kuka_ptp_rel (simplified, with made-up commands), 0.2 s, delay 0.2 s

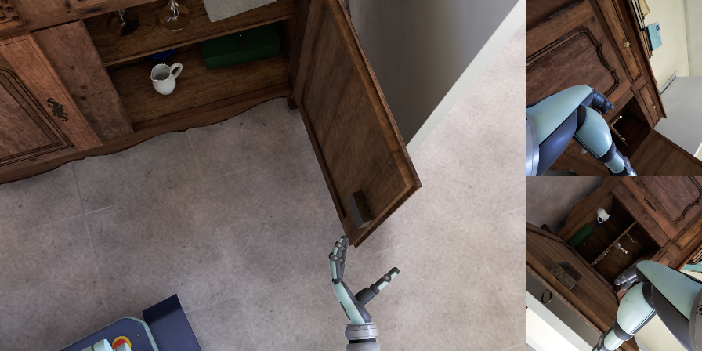R joints -47 4 62 106 145 -34 156, 148 -668 513, 50 -86 13, 87 48 -12, 96, tips 15 -12 123, 21 106 124, 4 106 125, -13 107 122. L joints 17 30 -48 63 0 62 111, 467 99 415, -12 -98 14, -92 5 -39, 96, tips 15 12 123, 21 -106 124, 4 -106 125, -13 -107 122. Torso joints 22. Camera 93 -348 1629, 27 -18 -95, -46 -89 4

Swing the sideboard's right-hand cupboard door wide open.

END
